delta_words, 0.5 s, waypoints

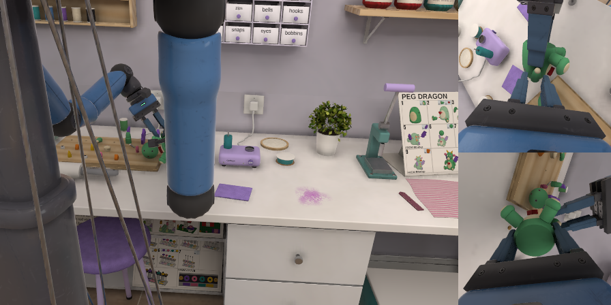R -171 516 1167, -33 54 78, -45 -81 37, 72. L -215 490 1215, 57 81 -16, -75 43 -50, 29. Base. Camera 626, 1 42 91, 100 -4 0

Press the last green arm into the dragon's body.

R up 3 away 1 tipnear 4 cw 6 tipleft 10 close 10 L left 55 up 11 away 36 tipaway 6 cw 2 tipleft 4 open 3 B500500500
